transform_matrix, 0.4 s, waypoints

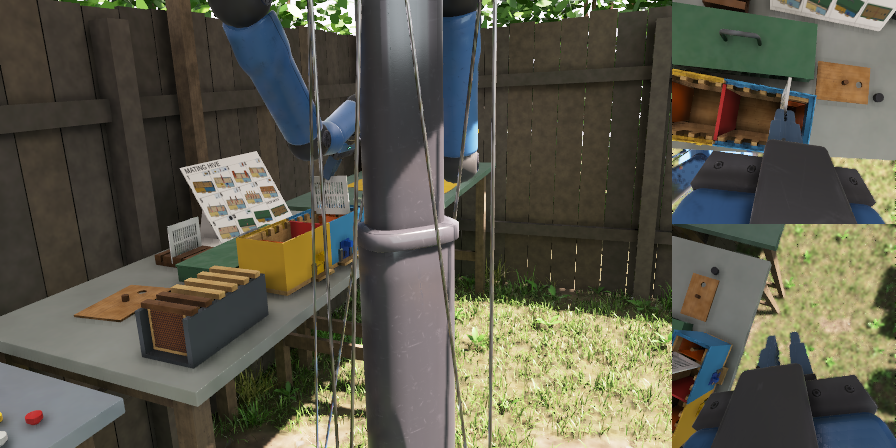R 448 -433 343, 51 -16 -85, -31 -95 0, 19. L 569 -80 247, 40 33 -86, 64 -77 1, 3. Base. Camera -950 395 505, 92 -30 -25, -32 -95 -6
right matrix: 0.804 -0.312 0.506 0.448 -0.265 -0.950 -0.165 -0.433 0.532 -0.002 -0.847 0.343; gripper: 0.019
left matrix: 0.655 0.642 0.399 0.569 0.552 -0.766 0.328 -0.080 0.516 0.005 -0.856 0.247; gripper: 0.003
base: 0.000 0.000 0.000

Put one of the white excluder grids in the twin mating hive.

right matrix: 0.803 -0.311 0.507 0.448 -0.264 -0.950 -0.166 -0.433 0.534 0.000 -0.846 0.343
left matrix: 0.637 0.642 0.426 0.565 0.536 -0.767 0.353 -0.084 0.554 0.004 -0.833 0.233; gripper: 0.000
